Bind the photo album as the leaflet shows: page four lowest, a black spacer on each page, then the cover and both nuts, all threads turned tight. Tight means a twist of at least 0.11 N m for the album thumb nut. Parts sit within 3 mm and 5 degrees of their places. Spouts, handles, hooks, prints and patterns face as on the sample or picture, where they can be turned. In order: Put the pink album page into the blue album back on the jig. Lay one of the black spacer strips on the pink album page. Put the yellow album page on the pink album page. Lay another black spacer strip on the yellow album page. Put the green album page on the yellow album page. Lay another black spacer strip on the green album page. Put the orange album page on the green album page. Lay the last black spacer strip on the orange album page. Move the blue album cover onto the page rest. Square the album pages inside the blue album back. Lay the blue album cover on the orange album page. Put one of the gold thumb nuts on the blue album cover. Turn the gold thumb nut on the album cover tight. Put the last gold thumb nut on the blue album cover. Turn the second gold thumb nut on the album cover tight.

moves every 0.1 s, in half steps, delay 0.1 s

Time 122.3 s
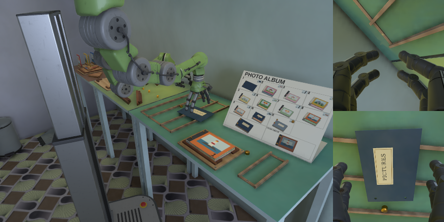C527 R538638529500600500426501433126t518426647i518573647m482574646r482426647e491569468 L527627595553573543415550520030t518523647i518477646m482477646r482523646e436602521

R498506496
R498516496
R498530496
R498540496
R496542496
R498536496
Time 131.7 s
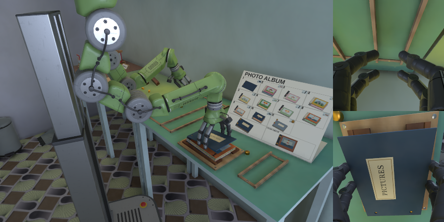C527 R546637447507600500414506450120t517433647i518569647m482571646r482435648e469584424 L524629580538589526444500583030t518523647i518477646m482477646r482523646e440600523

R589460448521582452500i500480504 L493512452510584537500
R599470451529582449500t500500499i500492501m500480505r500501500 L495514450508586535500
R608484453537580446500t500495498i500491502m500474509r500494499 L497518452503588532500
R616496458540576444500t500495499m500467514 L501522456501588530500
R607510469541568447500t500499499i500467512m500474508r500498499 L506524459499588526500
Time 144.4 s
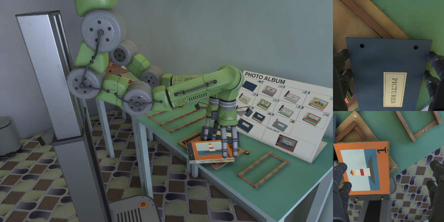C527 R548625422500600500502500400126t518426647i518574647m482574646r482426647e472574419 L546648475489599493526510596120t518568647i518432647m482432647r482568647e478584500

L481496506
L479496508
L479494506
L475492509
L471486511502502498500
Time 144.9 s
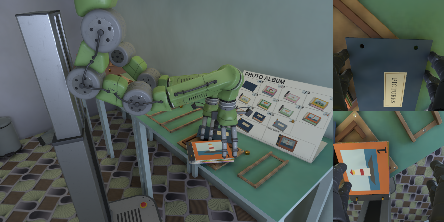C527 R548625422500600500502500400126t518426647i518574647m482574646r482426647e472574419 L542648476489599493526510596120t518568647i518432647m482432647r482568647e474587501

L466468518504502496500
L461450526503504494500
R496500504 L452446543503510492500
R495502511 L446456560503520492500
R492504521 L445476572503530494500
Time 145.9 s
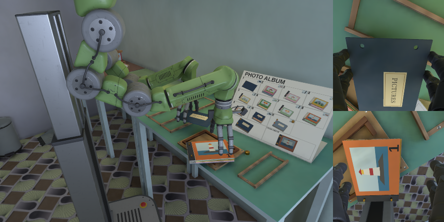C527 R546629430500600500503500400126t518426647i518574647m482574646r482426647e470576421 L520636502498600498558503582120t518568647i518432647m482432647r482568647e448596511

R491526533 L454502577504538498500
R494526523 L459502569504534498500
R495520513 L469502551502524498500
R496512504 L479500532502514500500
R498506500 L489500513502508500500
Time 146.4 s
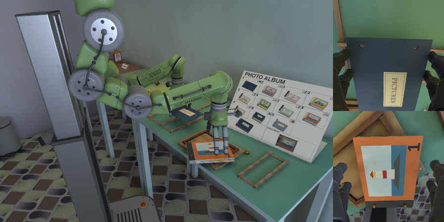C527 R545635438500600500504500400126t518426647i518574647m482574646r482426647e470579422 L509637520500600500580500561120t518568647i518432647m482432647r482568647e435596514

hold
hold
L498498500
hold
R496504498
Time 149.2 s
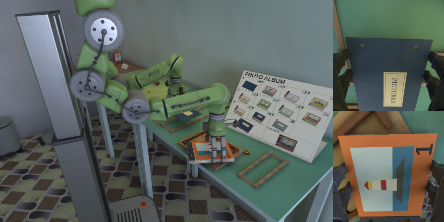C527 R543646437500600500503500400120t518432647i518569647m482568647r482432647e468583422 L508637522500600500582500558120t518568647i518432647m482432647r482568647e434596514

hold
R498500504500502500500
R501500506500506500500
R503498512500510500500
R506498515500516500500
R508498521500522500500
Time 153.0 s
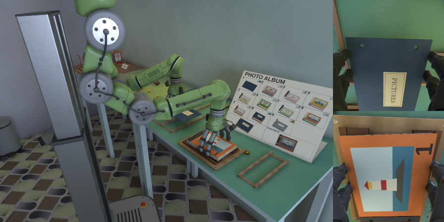C527 R546646445500600499422499437120t518432647i518568647m482568647r482432647e472586424 L508637522500600500582500558120t518568647i518432648m482432647r482568647e434596514

R496500498496506496500
R496500498496506498500
R496500498498506498500
R496500498498506498500
R496500500498506498500
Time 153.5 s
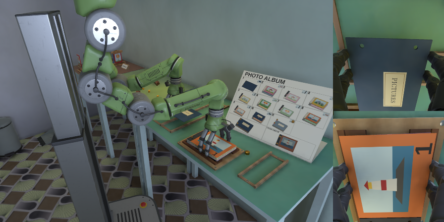C527 R545646445502600497419500441120t518432647i518568647m482568647r482432647e471587424 L508637522500600500582500558120t518568647i518432648m482432647r482568647e434596514

hold
hold
R498496500500502500500
hold
hold
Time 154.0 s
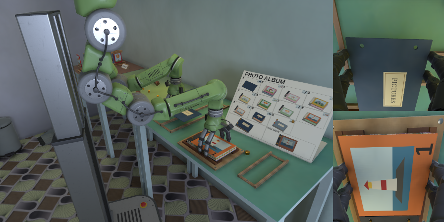C527 R545646445502600496418499443120t518432647i518568647m482568647r482432648e470587424 L508637522500600500582500558120t518568647i518432648m482432647r482568647e434596514

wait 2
R498498502
R496498504500498500500
R497498506
R494498505
R496498504
R496498502
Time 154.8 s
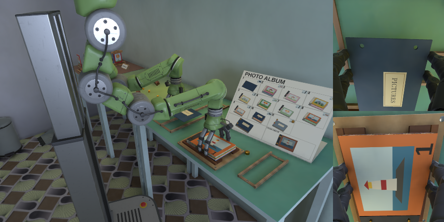C527 R545646446502600496418499442120t518432647i518568647m482568647r482432648e470587424 L508637522500600500582500558120t518568647i518432648m482432647r482568647e434596514

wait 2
Rt500506501i500491502m500490502r500509502
R498498500500498500500t500499500i500500501m500500501r500500501
Ri500501500m500501500r500499500
Rt500499500i500502500m500502500r500499500
Rt500499500i500501500m500502500r500499500
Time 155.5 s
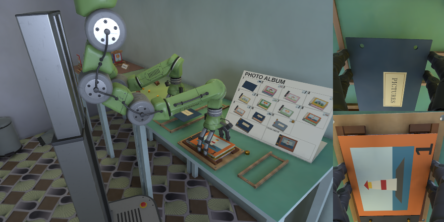C527 R545646446502600496419499442124t518430647i518570647m482570647r482430647e470587424 L508637522500600500582500558120t518568647i518432648m482432647r482568647e434596514

Rt500498500i500501500m500502500r500499500
R498494500t500497500m500502500
R498486500i500501500m500502500r500498500
R498474500502500500500t500498500i500502500r500498500e502486500
R498464498r500498500e502482500 Le500498500
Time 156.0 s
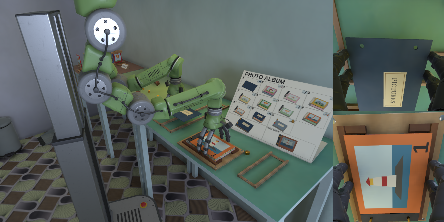C527 R545645447502600496419499442126t518427647i518572647m482573647r482429647e470586424 L508637522500600500582500558120t518568647i518432648m482432647r482568647e434596514

R500460498504500502500
R498462496504500504500
R500468498504500504500
R500480498502500504500
hold
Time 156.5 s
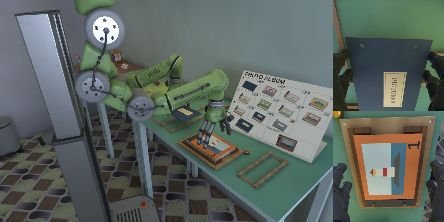C527 R545636446501600499419500442126t518426647i518574647m482574647r482426647e471582424 L508637522500600500582500558120t518568647i518432648m482432647r482568647e434596514

R498496500
hold
hold
R503496492500506496500t500503500i500498500m500497500r500502500 L501498492
R512492481501514490500t500508500i500492500m500491500r500508500 L506496481
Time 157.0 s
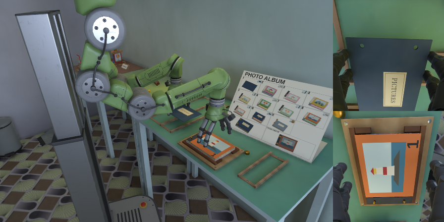C527 R545635446500600499419499442126t518426647i518574647m482574647r482426647e472582424 L508637522500600500582500558120t518568647i518432648m482432647r482568647e434596514

R525486465500528482500t500512500i500489500m500488500r500511500 L514492464
R537480448501544474500t500511500i500490499m500489500r500510499 L523490447
R551476430504558465500t500508500i500490499m500489500r500509499 L531490426
R562476419508566459500t500506499i500490499m500489499r500510499 L535490412
R567478413514570456500t500505500i500489500m500489500r500511500 L540492403
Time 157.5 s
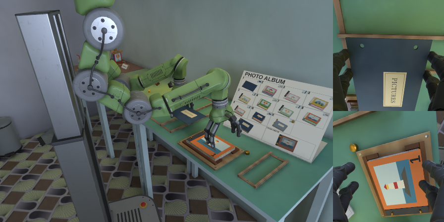C527 R554631436518598499406516469104t518440647i518560647m482559647r482440647e469585422 L513636511500600501582500558120t518568647i518432648m482432647r482568647e439595513

R567482411517572454500t500505500i500488500m500489500r500512500 L540494401498500500500
R569488410523570451500t500507500i500488500m500487500r500512500 L540498401
R567492413527566451500t500508500i500488500m500488500r500512500 L540502403
R558496422529556455500t500508500i500488500m500488500r500512500 L542504403
R548498437528546461500t500508500i500488500m500488500r500512500 L542506403
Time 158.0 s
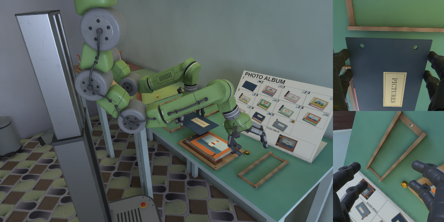C527 R573627413552585494420551532077t518450647i518543647m482542647r482457647e465592418 L524635486499600501582500558120t518568647i518432648m482432647r482568647e453593506

R534502456521530472500t500509500i500488500m500488500r500512500 L540510403
R521500474512518483500t500509500i500488500m500488500r500512500 L537514410
R509500489505508491500t500511500i500494500m500495500r500506500 L532514422
Rt500512500i500495500m500495500r500505500 L526510439
Rt500512500i500496500r500504500 L516508460
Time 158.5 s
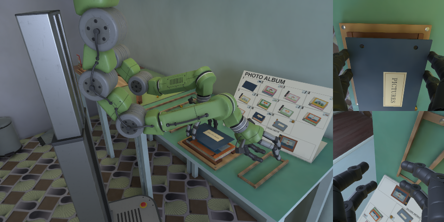C527 R582627402567574492444558559047t518463647i518527647m482526647r482473647e464594417 L535638462499600501582500558120t518568647i518432648m482432647r482568647e467588494

Rt500501499m500496499r500504499 L510504477498498498500
Rt500504499i500490498m500490498r500511498 L503502490
Rt500504500i500499500m500499500r500501500
Rt500506499i500495498m500496499r500504499 L498498502
Rt500500501i500504501m500504501r500496501
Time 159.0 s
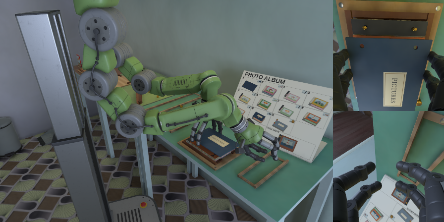C527 R582627403568573492444558559029t518475646i518520646m482519646r482480646e464594417 L538640456500600500581500558120t518568647i518432648m482432647r482568647e470585491

Rt500501501
Rt500501501m500504501
hold
R496498502
hold
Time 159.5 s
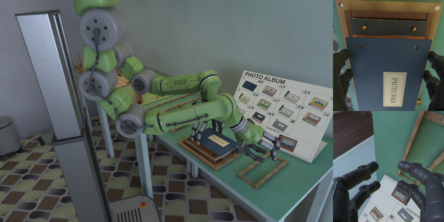C527 R582627403568573492444558559030t518477647i518523647m482523647r482478646e464594417 L538640456500600500581500558120t518568647i518432648m482432647r482568647e470585491

hold
hold
L494500505
L491500511
L486502520
L482502524
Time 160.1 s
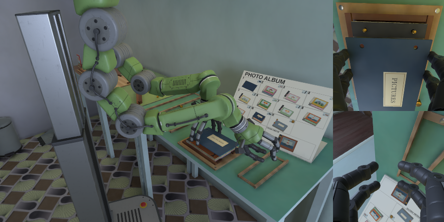C527 R582627403568573492444558559030t518477647i518523647m482523647r482477646e464594417 L537640457500600500581500558120t518568647i518432648m482432647r482568647e469586492

L484502522
L488500515
L493502509
L496504504
L498506502
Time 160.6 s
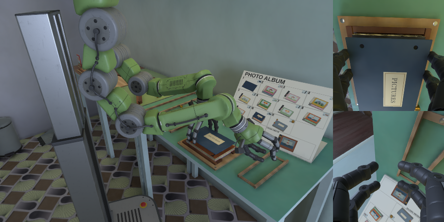C527 R582627403568573492444558559030t518477647i518523647m482523647r482477646e464594417 L534641461500600500581500558120t518568647i518432648m482432647r482568647e466588494

L498508500
L498510500
L498512500
L498512502
L496510502
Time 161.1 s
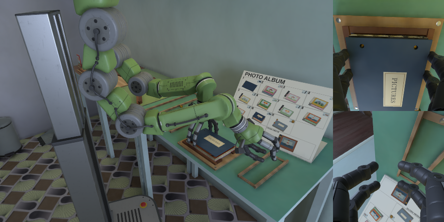C527 R582627403568573492444558559030t518477647i518523647m482523647r482477646e464594417 L535644461500600500581500558120t518568647i518432648m482432647r482568647e466589494

L498508502
hold
hold
hold
R499498508506508501500 Lt500495501i500508502m500510502r500490502
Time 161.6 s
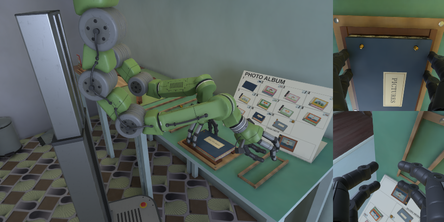C527 R582627403568573492444558559030t518477647i518523647m482523647r482477646e464594417 L535645461500600500581500558120t518568647i518432647m482432647r482567648e466589495

R500498516513516507500 Lt500499500i500500501m500500501r500500501
R499500528523528512500 Lt500501500i500499500m500499500r500501500
R500504540534542517500 Lt500502500i500499500m500499500r500502500
R501508552543560524500 L498496500t500502500i500499500m500499500r500502500
R502510562547574527500 L498492500t500503500r500502500
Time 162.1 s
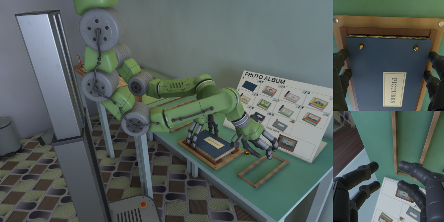C527 R582628409558581492457539581030t518477647i518523647m482523647r482477646e469593418 L535646461500600500581500558125t518570647i518429647m482429647r482570647e465589495

R501514566545582529500 L498484502m500499500
R501518568541584530500 L496476504500502498500t500503500i500499500m500498500r500502500
R501520568535586530500 L498460516499504494500i500498500
R501520564531588531500 L500448534501506490500
R502518556523580528500 L501446564502512480500r500501500
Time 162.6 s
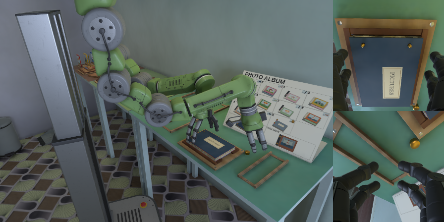C527 R582634426527596492522502597030t518477647i518523647m482523647r482477646e487588422 L535639463503600500582498557126t518574647i518427647m482427647r482573647e464589495

R501518548514566523500 L501454590505518469500t500497500i500502500m500502500r500498500
R498514534508546515500 L501464608506522463500t500491500i500508500m500508500r500492500
R496506523505528510500 L504470614510522461500t500488500i500511500m500511500r500489500
R497502510502514504500 L504478616512522459500t500490499i500510499m500511499r500490499
L506484616512522459500t500492499i500509499m500510499r500491499
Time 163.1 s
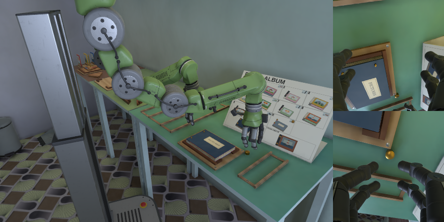C527 R582638435508599493563500578030t518477647i518523647m482523647r482477646e500582426 L537629488532595502586470542112t518564647i518436647m482436647r482564648e450595506

L506492616514522458500t500494499i500510499m500511499r500490499
L506496614516520460500t500495500i500511500m500512500r500489500
L504500600514516464500t500494500i500512500m500513500r500488500
L503500582511512471500t500493500i500512500m500513500r500488500
L502502556510508479500t500492500i500512500m500512500r500488500
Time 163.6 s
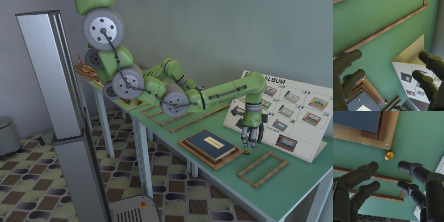C527 R582638436508599493564500577030t518477647i518523647m482523647r482477646e501581427 L539627517563578504576438520084t518553646i518453647m482455646r482547647e425600514

L502500534507504485500t500492500i500512500m500512500r500488500
L500502516t500492500i500512500m500512500r500488500
Lt500491500i500512500m500512500r500488500
Lt500491500i500512500m500512500r500488500
Lt500488500i500506500m500505500r500495500
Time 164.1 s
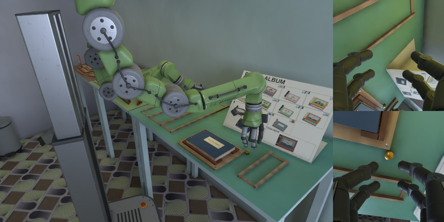C527 R582638435508599493564500577030t518477647i518523647m482523647r482477646e501581427 L539627522568573505572432517056t518541646i518469647m482470646r482531647e422601513

L498498500t500488500i500505500m500505500r500495500
Lt500488500i500504500r500496500
Lt500499500i500504499m500503499r500496499
Lt500497499i500510498m500509498r500489498
Rt500502500i500499500m500499500r500501500 Lt500497500i500501500m500500501r500499500
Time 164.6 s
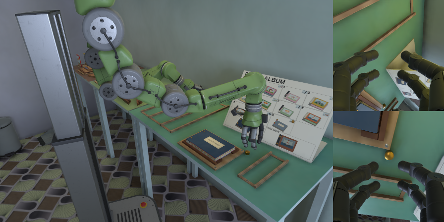C527 R582638436508599493564500577030t518477647i518523647m482523647r482477646e501581427 L539627522568573505572432517035t518528646i518477646m482477646r482523646e422601513

R500502500t500504499i500496499m500496499r500503499 Lt500497500i500502500m500502500r500498500
R500510500t500501500i500499500m500499500r500501500 Lt500501501i500496501m500496501r500504501
R500526500i500499500m500499500r500501500 Lt500498500
R500540502t500499500 Lt500498500
R500542502
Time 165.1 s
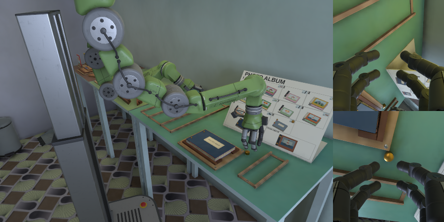C527 R582642436508599493564500577026t518479647i518521646m482521646r482479646e501582427 L539627522568573505572432517032t518525646i518478646m482478646r482522646e422601513

R500536502
R498526500
R498518500t500501500i500499500
R498508498t500505500i500495500m500496500r500504500
R498504498
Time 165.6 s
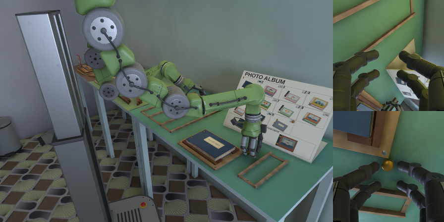C527 R582650436508599493564500577025t518479647i518521646m482521646r482479646e501583427 L539627522568573505572432517031t518523646i518477646m482477646r482523647e422601513

R498500500t500505500i500495500m500495500r500504500
Rt500504500i500495500m500495500r500504500
Rt501500500i500501500m500495500r500504500
Rt500503499i500495498m500497499r500504499
Rt500508496i500488495m500492496r500509496
